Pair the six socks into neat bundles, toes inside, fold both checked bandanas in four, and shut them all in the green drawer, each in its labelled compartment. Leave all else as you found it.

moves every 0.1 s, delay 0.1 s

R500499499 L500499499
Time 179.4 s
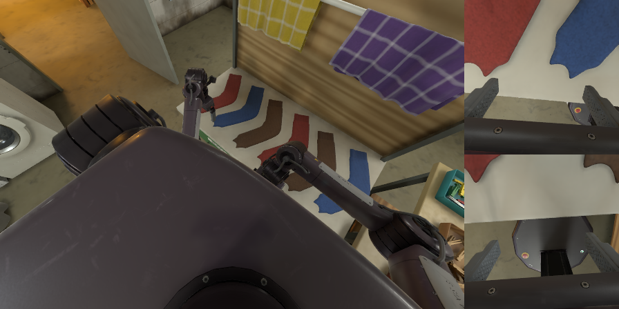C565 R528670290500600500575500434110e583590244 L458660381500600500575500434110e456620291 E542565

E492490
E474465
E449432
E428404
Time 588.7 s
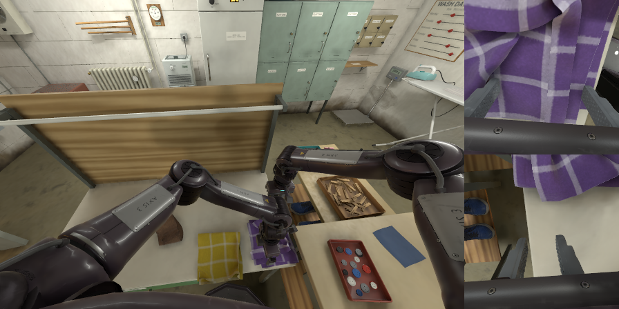C545 R544668344500600500401500486036e579554295 L528686298500600499514499401107e464580307 E509545

L498500498496500499500
L499500495495500499500
L499499493493500499500
L499499490492500499500
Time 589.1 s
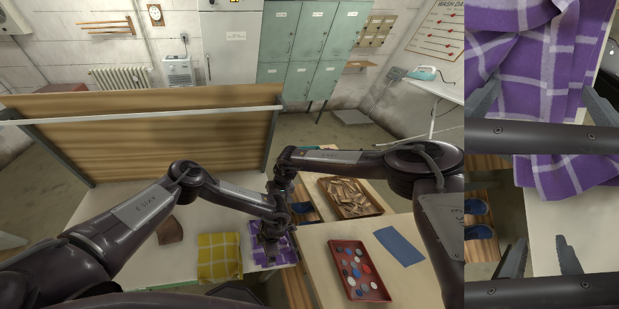C545 R544668344500600500401500486036e579554295 L528685297502600495514495401107e463580307 E509545

L499499488491500499500
L500500486491500499500
L500499486491500499500
L500499485491500499500
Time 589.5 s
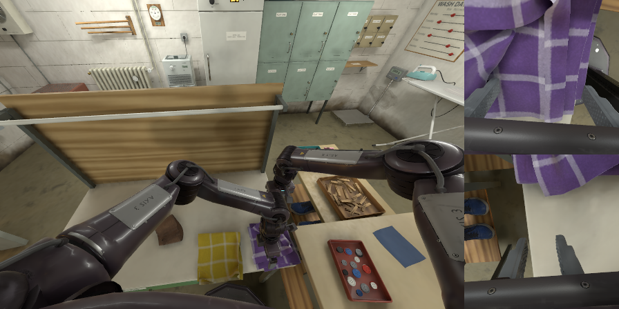C545 R544668344500600500401500486036e579554295 L529684294503599485514485402107e462581307 E509545

L500500486492500499500
L500500486493500500500
L499500486494500500500
L499500486495500499500
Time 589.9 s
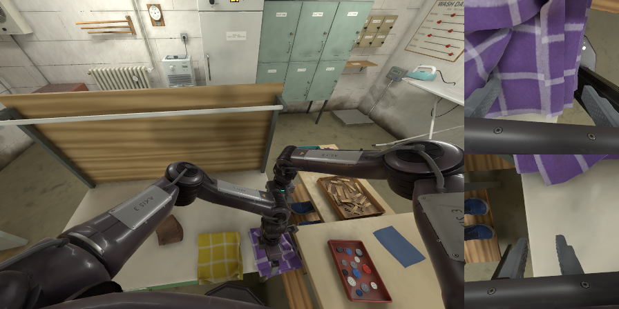C545 R544668344500600500401500486036e579554295 L530683289503597478514477404107e461582307 E509545

L499500487
L499500489
L500500490
L500500492
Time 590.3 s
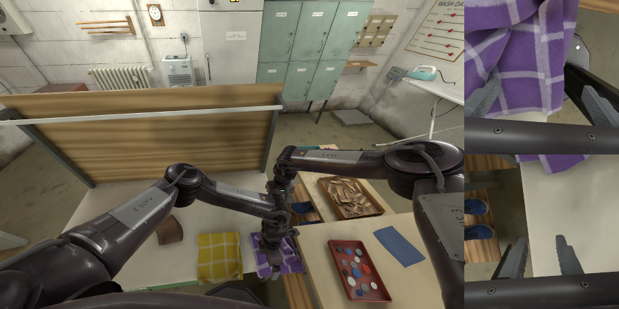C545 R544668344500600500401500486036e579554295 L530682285504597475514475404107e461583307 E509545

L499500494
L499501496
hold
hold
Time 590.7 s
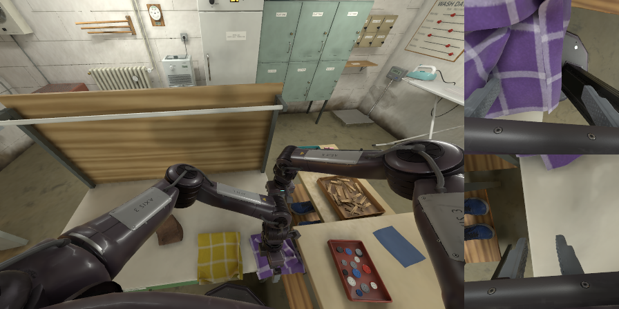C545 R544668344500600500401500486036e579553295 L530682283504597475514475404107e461583306 E509545

L498501498
hold
hold
hold
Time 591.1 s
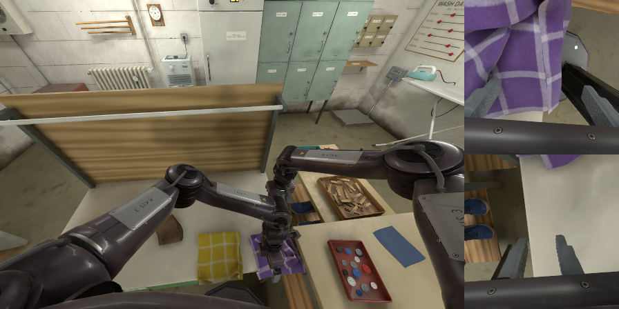C545 R544668344500600500401500486036e579554295 L530682283504597475514475404107e461583306 E509545

hold
hold
hold
L499501496
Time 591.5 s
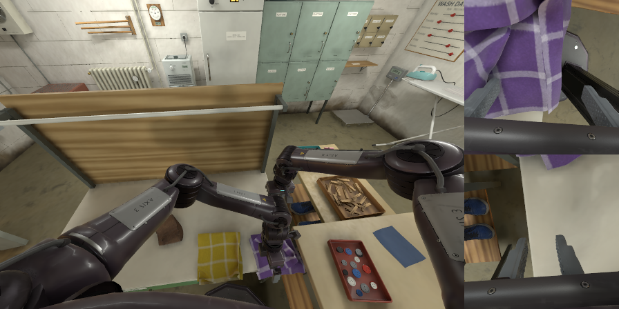C545 R544668344500600500401500486036e579554295 L530682283504597475514475404107e461583306 E509545

L499501493
L499500490
L500500490
L500500491
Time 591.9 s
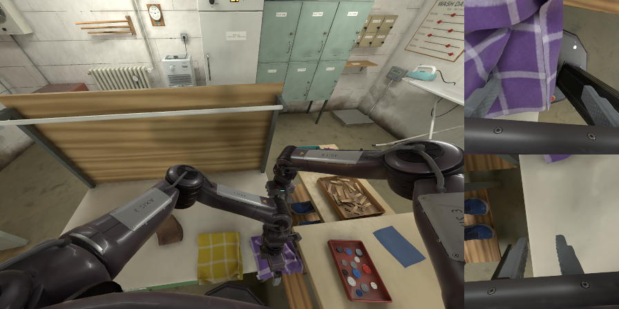C545 R544668344500600500401500486036e579554295 L530682281504597475514474404107e461584306 E509545

L500499491
L500499490
L500499490
L499499493
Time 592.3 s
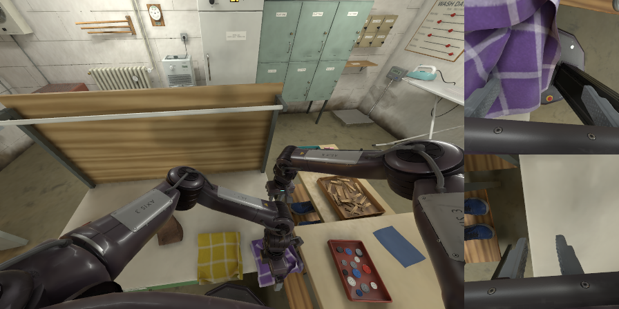C545 R544668344500600500401500486036e579553295 L531682277504597474514474404107e461585305 E509545

L499500496
L499501499
L499502499
hold
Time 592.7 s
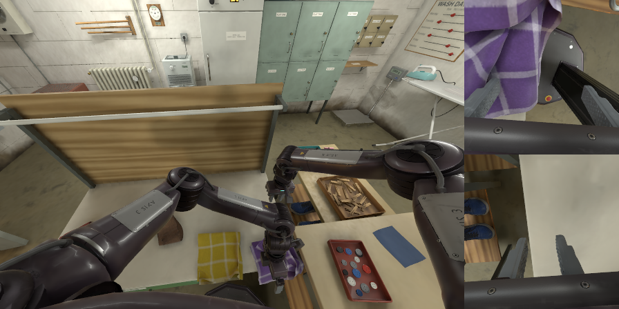C545 R544668344500600500401500486036e579554295 L531682276504597474514474404107e462585305 E509545

hold
hold
hold
hold
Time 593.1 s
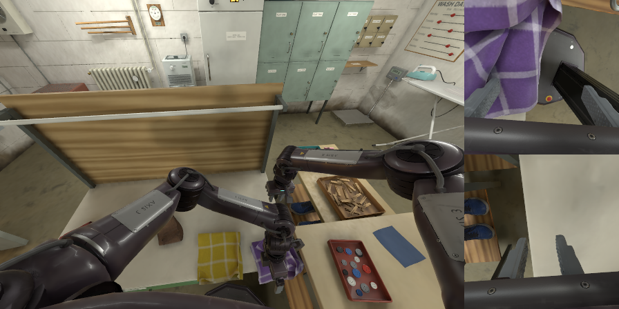C545 R544668344500600500401500486036e579554295 L531682276504597475514475404107e462585305 E509545

hold
L499501499
L499501501
L498501502
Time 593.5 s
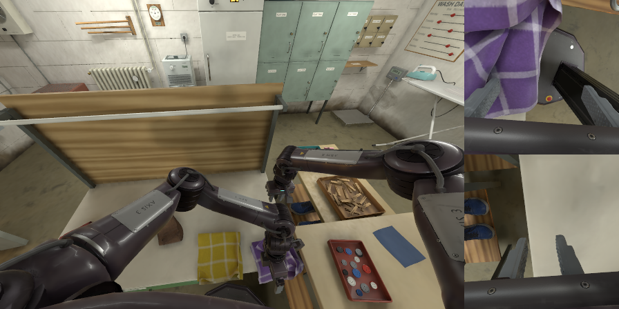C545 R544668344500600500401500486036e579554295 L531682276504597475514475404107e462585305 E509545

L498501505
L498502508
L497502510
L496503511
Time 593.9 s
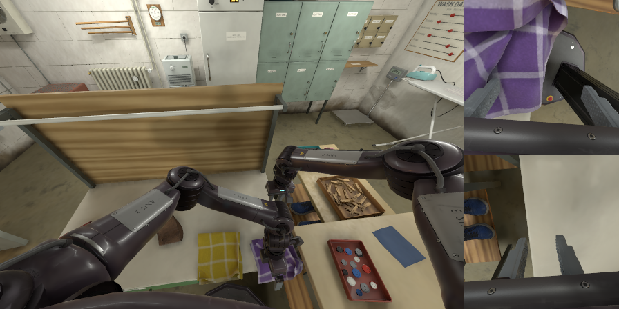C545 R544668344500600500401500486036e579554295 L531682279504597475513474404106e462585306 E509545

L496503512
L496503513
L496504513
L496504514
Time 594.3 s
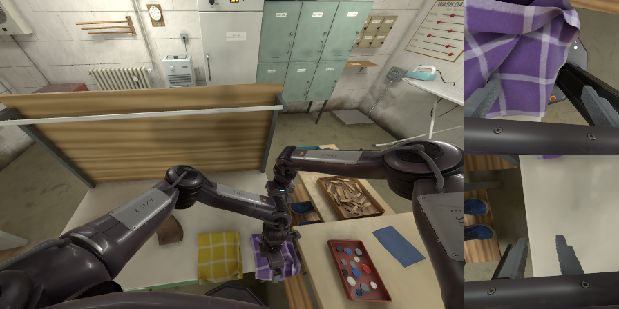C545 R544668344500600500401500486036e579554296 L530682284504597475513474404106e461584306 E509545

L496504514
L496504513
L496504513
L495505514
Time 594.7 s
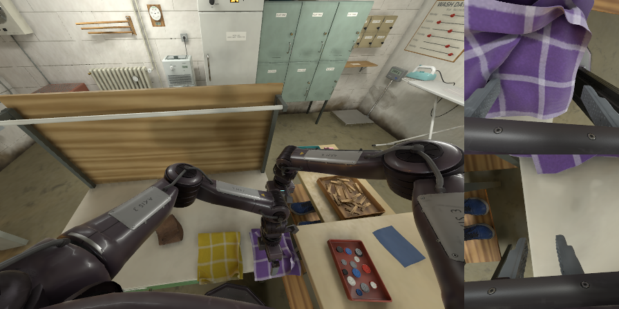C545 R544668344500600500401500486036e579554296 L530682289504597475513475404106e460583307 E509545

L495505514
L495505513
L495504512
L495504513
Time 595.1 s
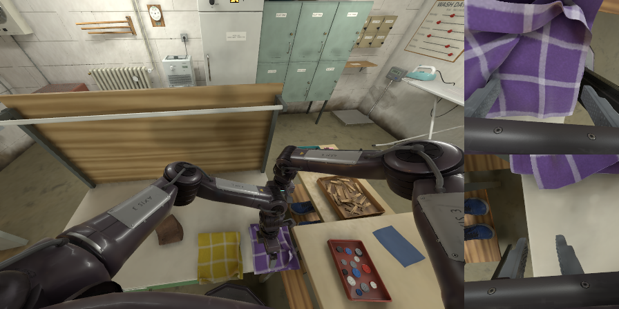C545 R544668344500600500401500486036e579554296 L529682295504597476513475404106e460582308 E509545

L496505512
L496504509
L496504507
L496504506
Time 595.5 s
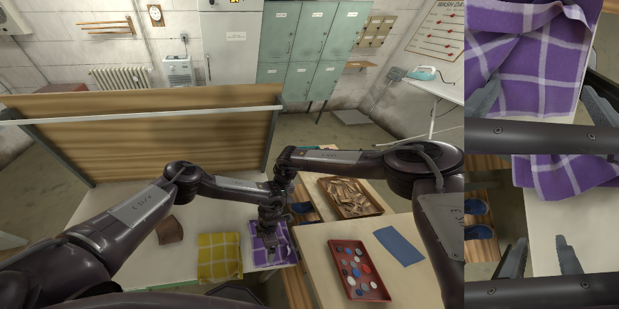C545 R544668344500600500401500486036e579554296 L528682299504597476513475404106e460581308 E509545

L497503503
L497503501
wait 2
R499499499500500500497 L497501500
L497498501
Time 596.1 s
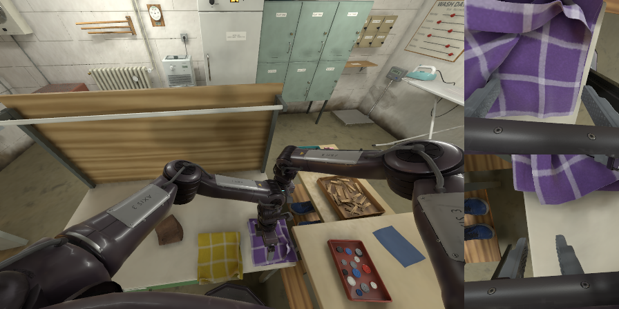C545 R544668344500600500401500486036e579554295 L528682300504597475513475404106e460581308 E509545

L498494501500500500500
L498489500501500501500
R499499498 L496484498502500501500
R499500497 L492482498503500501500
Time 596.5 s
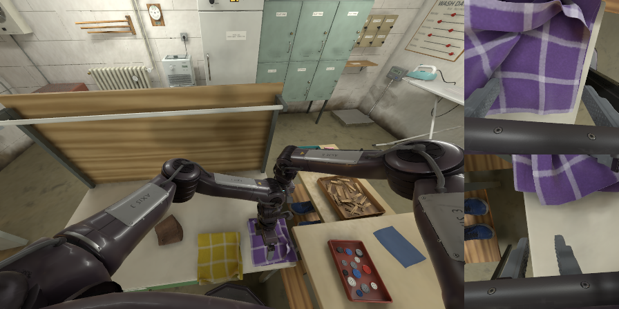C545 R544668344500600499401500486033e579553295 L528680300503597476513475404107e459580308 E509545

R498501495 L487480498504500500500
R497502494 L481479497505500500500
R497502494 L475478497505500501500
R497503493501500500500 L472477496505500501500
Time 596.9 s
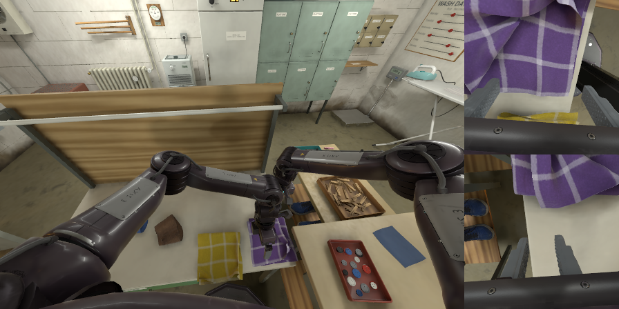C545 R544669343500600499401500486033e580554295 L522671300503598482514482403107e452576311 E509545

R497503492 L471477495505500501500e475481508
R497503492 L470478494505500501500e478474508
R498504492 L468480494505500501500e477476506
R498504492 L467483494504500501500e476477504
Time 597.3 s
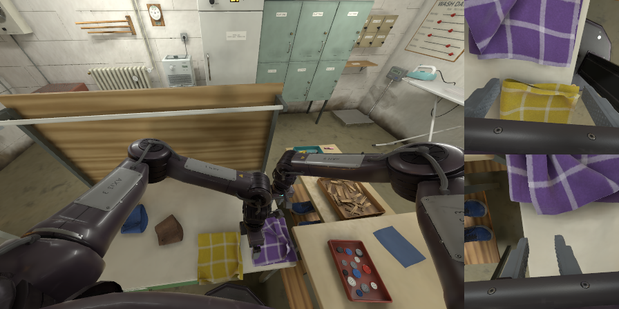C545 R543670340500600500401500486033e581554294 L510662298501599490514490402107e441567315 E509545

R497504492 L467487494503500501500e477478502
R497504492 L466489493e472482500
R498506491 L464491492501500500500e468488497
R498505491 L464492491502500500500
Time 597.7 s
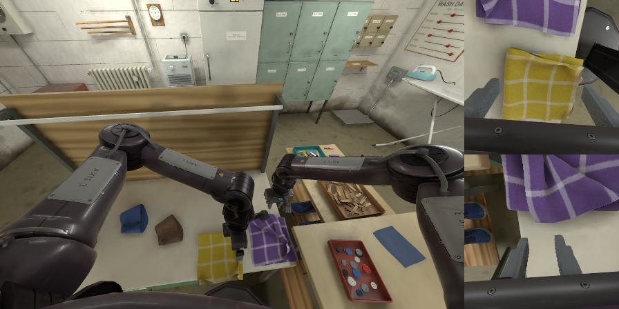C545 R542672337500600500401500486033e582555294 L496655295501600495514495401107e430558316 E509545

R497505491 L464492491
R498505492 L465492492501500501500
R499504492 L469493493
R499503493 L473494494501500501500
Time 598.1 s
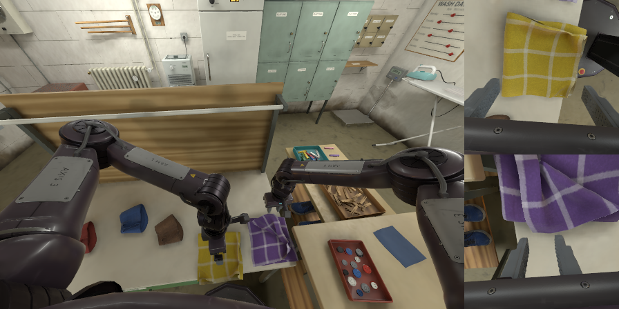C545 R541674334500600500401500486033e583557294 L482652292501600497514497401107e415555313 E509545

R499503495 L480496495
R500502497 L488497496501500500500
R500500498 L495498498
hold
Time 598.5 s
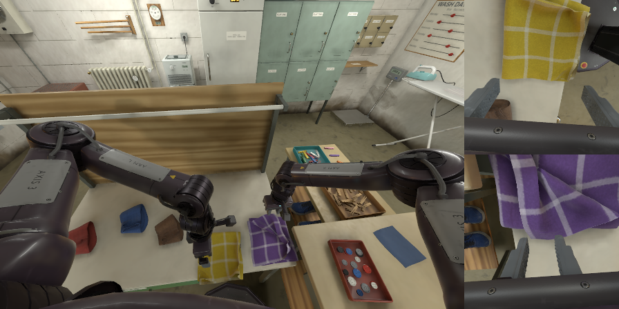C545 R541676332500600500401500486033e583557293 L471650290500600498514498401107e406553309 E509545

hold
hold
hold
hold
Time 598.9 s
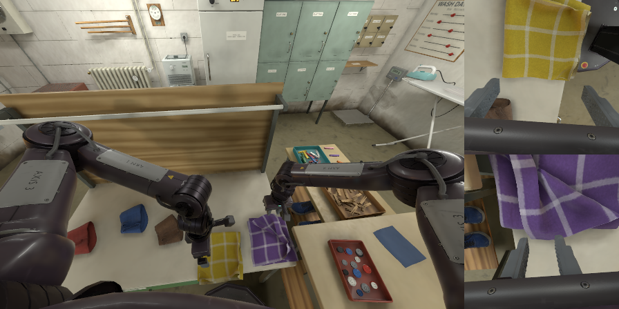C545 R541676332500600500401500486033e583557293 L471649290500600499515499401107e405553309 E509545

R501500498 L501500499
hold
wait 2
R499500500500500500505
R498502500
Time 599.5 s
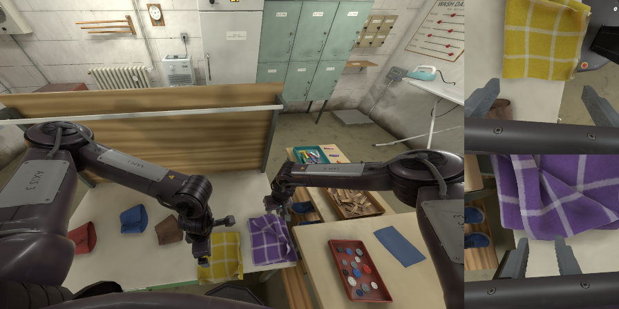C545 R541676331500600500401500486033e584557293 L471650290500600499515499401107e406553309 E509545

R498505501e495510502
R497506502e496514501
R497508502
R497509502500499500500
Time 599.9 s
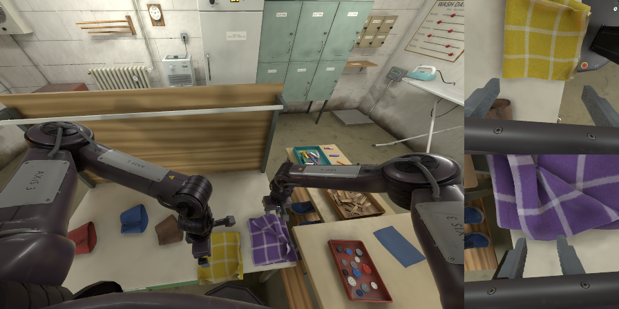C545 R540678332500600500401500486038e583561293 L471650290500600499515499401107e406553309 E509545

R497508502
R497508500
R499507499
R500506498
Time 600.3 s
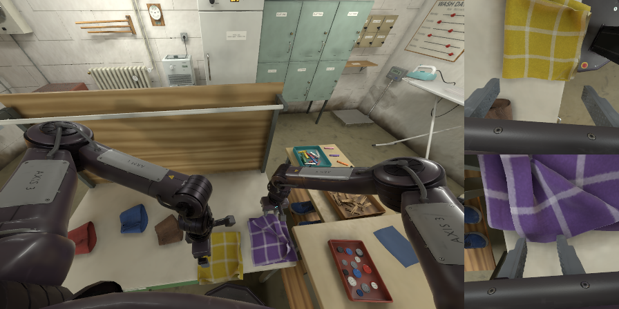C545 R539682333500600500401500485038e580564294 L471649290500600499515499401107e406553309 E509545

R500504498
R500502499
hold
R500500499
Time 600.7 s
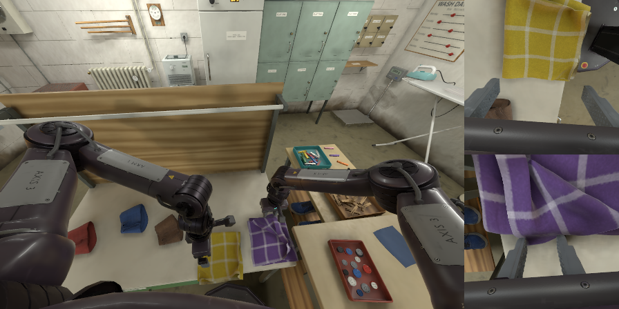C545 R539684333500600500401500485038e579565294 L471649290500600499515499401107e406553309 E509545

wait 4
R500500499
R500501499
hold
hold
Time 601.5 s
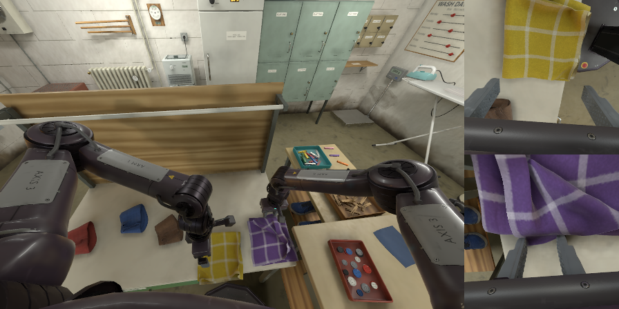C545 R539685333500600500401500485038e579566294 L471649290500600499515499401107e406553309 E509545

R501500499
R501501499
hold
hold
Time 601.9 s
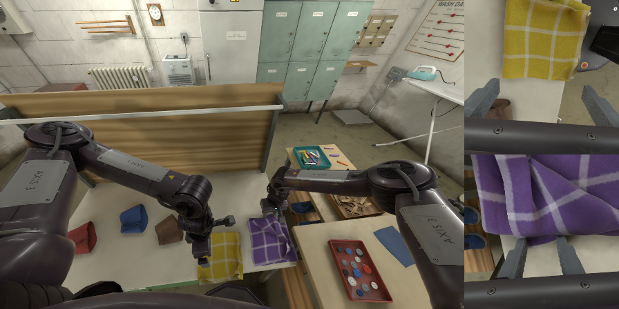C545 R539686333500600500401500485038e579566294 L471649290500600499515499401107e406553309 E509545

hold
hold
hold
R500500499
R500501499
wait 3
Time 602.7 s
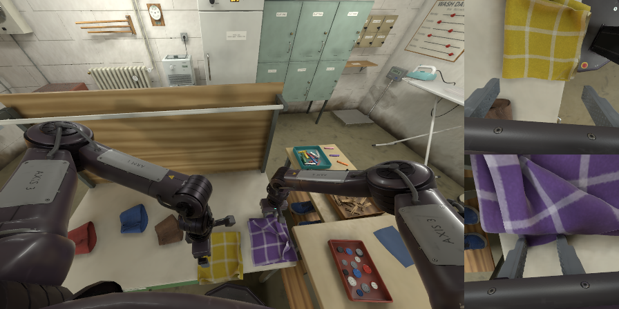C545 R539686333500600500401500485038e579566294 L471649290500600499515499401107e406553309 E509545

R500501499
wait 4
R499501498500500500493
R498501498
R497501498
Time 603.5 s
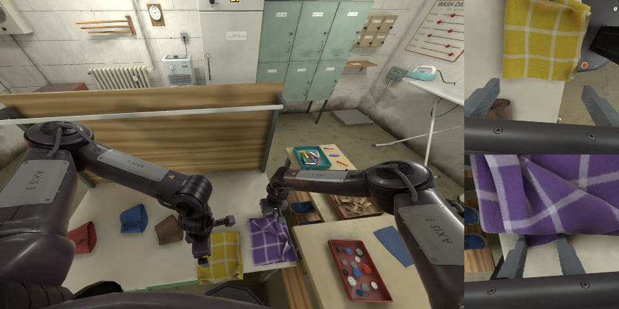C545 R539686333500600500401500485038e579566294 L471650290500600499515499401107e406553309 E509545

R497501498500500500504
R496501498
R497501498500500500493
R496502498
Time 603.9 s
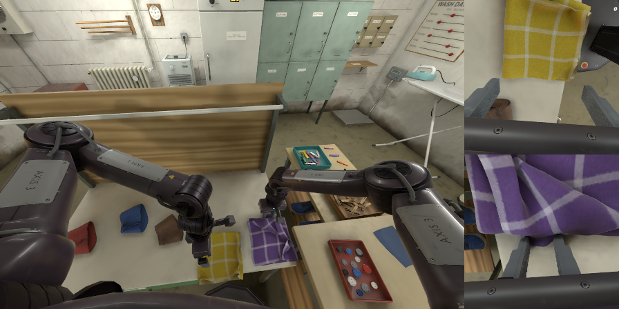C545 R537686333500600500401500485032e578566295 L471649290500600499515499401107e406553309 E509545

R496502498
R496501498500500500504
R497502498500500500493
R497502498
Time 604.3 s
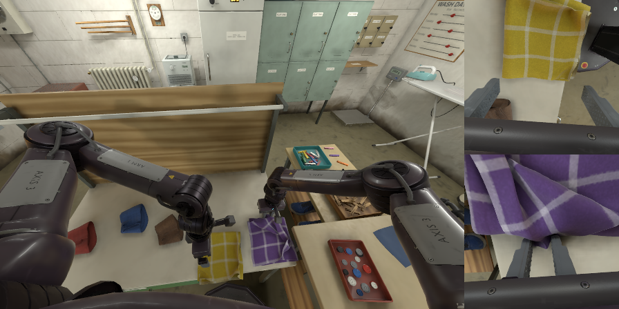C545 R536686333500600500401500486024e577567295 L471650290500600499515499401107e406553309 E509545

R496502498
hold
R498501498
hold
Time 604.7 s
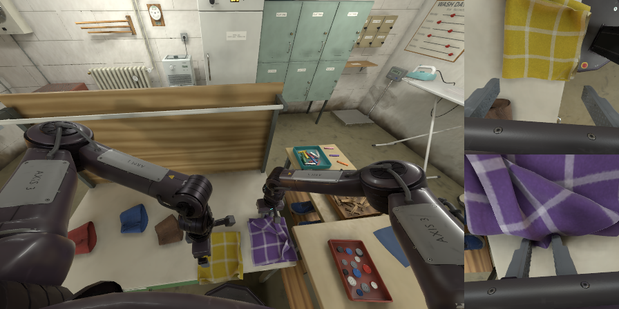C545 R535686333500600500401500486026e576567295 L471650290500600499515499401107e406553309 E509545

R500501499500500500504
hold
R500502498501500500493
hold
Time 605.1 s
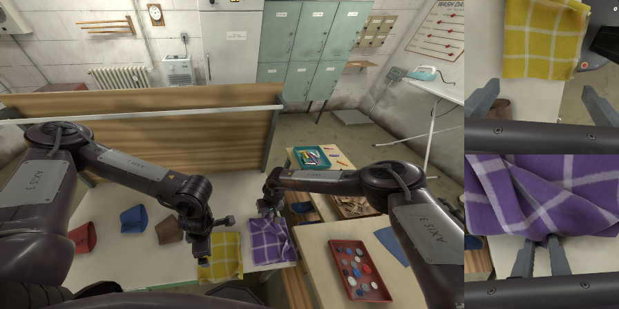C545 R535686333500600500401500485018e576567295 L471649290500600499515499401107e406553309 E509545

R500502499500500500500
R501502499500500500493
R501501499500500500496
hold
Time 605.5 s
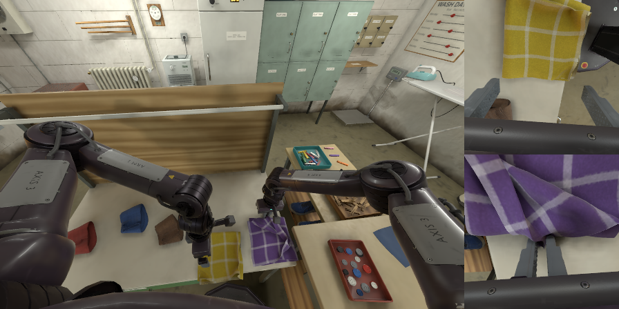C545 R535686333500600500401500485011e577567295 L471649290500600499515499401107e406553309 E509545

hold
hold
R501502498500500500497
R500499499
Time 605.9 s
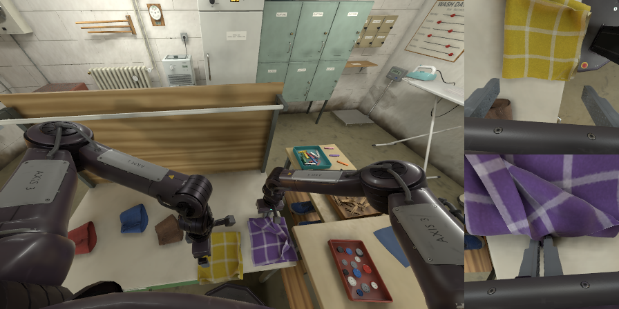C545 R535686333500600500401500485002e577567295 L471649290500600499515499401107e406553309 E509545

R500500499
hold
R500500498
R500501498500500500505
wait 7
Re503512496
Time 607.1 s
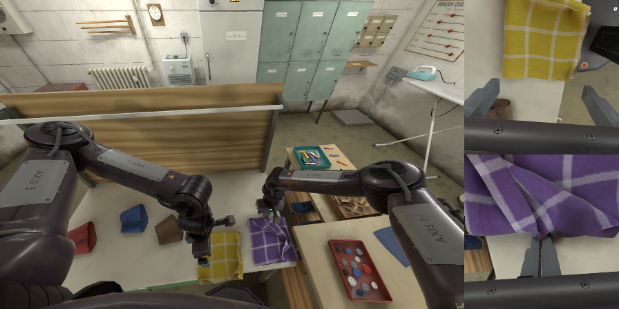C545 R535686333500600500401500485002e576567295 L471649290500600499515499401107e406553309 E509545

Re508523491
Re510526488
Re508525488
Re505525488
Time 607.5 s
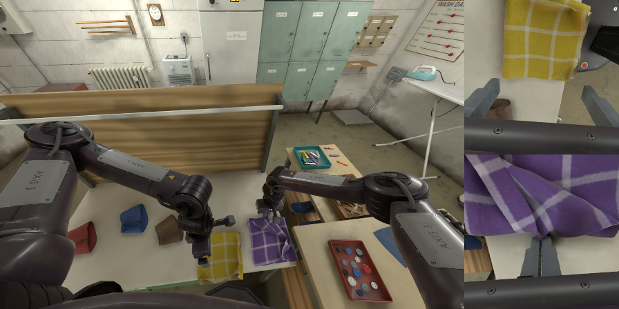C545 R534686333500600500401500485002e580574292 L471650290500600499515499401107e406553309 E509545

Re503525487
Re502524487
Re500525487
Re498525486
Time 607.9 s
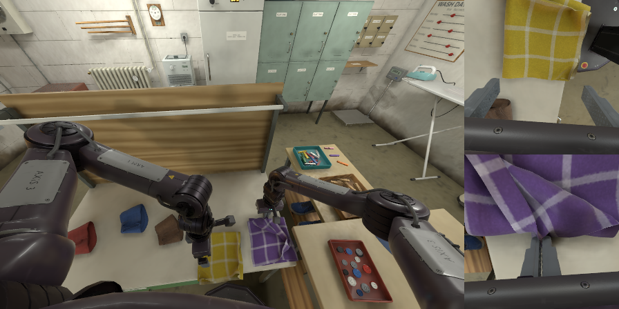C545 R534686333500600500401500485002e582584286 L471650290500600499515499401107e406553309 E509545

R501500499e496524486
Re494523487
Re493522487
Re491521487
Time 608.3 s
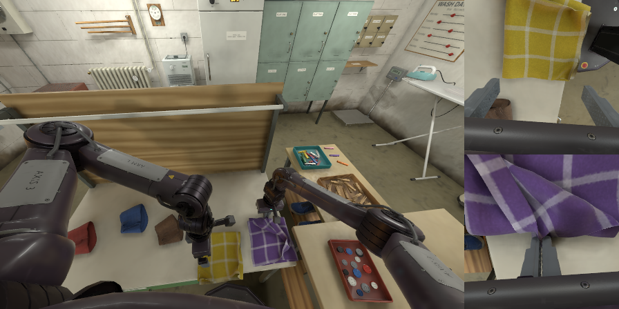C545 R535686333500600499401500485002e582594280 L471649290500600499515499401107e406553309 E509545

Re490520487
Re488520487
Re487519487
Re486518487
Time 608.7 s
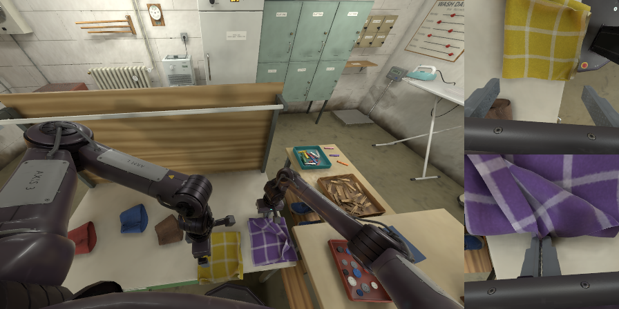C545 R535686333500600499401500485002e578603274 L471649290500600499515499401107e406553309 E509545

Re484517487
Re483516488
Re483514488
R500500499501500500500e482514488
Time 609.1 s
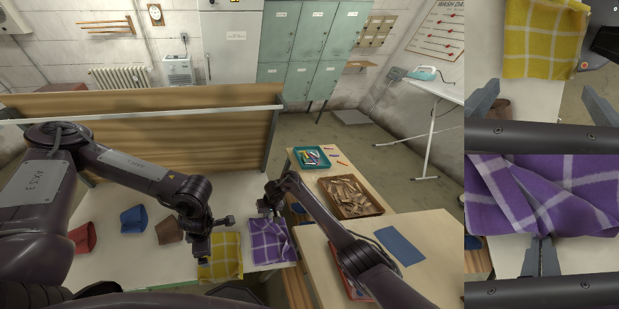C545 R535686333500600499401500485002e572611268 L471649290500600499515499401107e406553309 E509545

Re481513487
Re480512488
Re481510488
Re482509487
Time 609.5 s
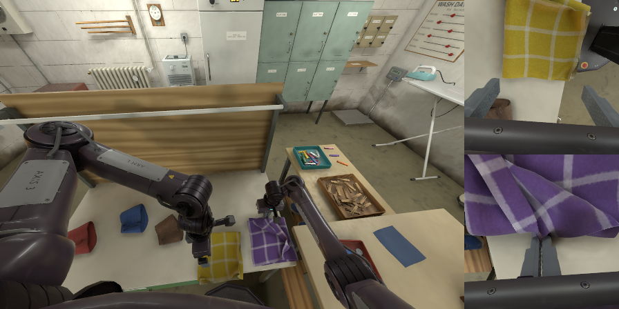C545 R535686333500600500401500485002e563617262 L471649290500600499515499401107e406553309 E509545

Re486507489
R500499499
R500497499e494502496
R500494499e491502496 L501499499
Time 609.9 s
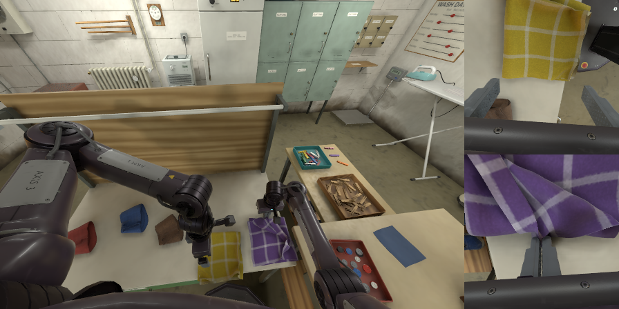C545 R535686333500600500401500485002e557621257 L471650290500600499515499401107e406553309 E509545

R499490499501501500500e490502497
R499488497501501499500e489502497
R499487496502500499500e488503494
R499487495502500499500e488504490
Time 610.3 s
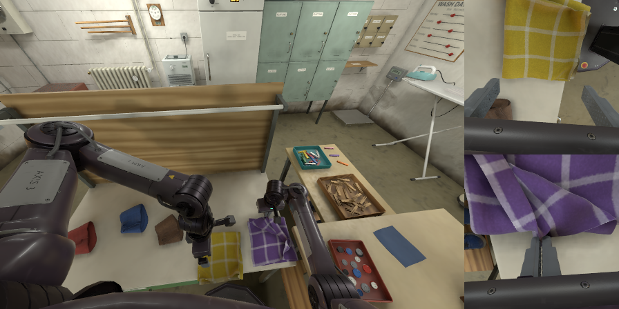C545 R535683332500600500401500486002e552622254 L471649290500600499515499401107e406553309 E509545

R499486493502500498500e489504488
R498486492503500497500e492504486
R498485491504500497500e495505484
R498485490504500497500e497505484
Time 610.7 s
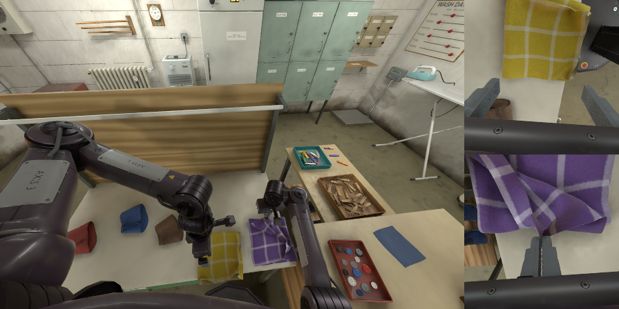C545 R534677330503600504401504486002e547624248 L471650290500600499515499401107e406553309 E509545

R497486489505500497500e499504486
R497488488505500496500e502503487
R497489487504500496500
R496490486505500496500
